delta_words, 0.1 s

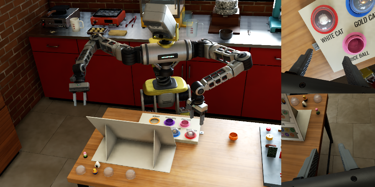R -419 1026 1488, 1 74 -67, -100 0 -3, 44. L 239 1111 1393, 0 100 1, -58 -1 81, 66. Base. Camera 2034, -4 55 84, 100 7 0

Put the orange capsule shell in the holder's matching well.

R right 0 L right 48 near 20 open 3 B500500500
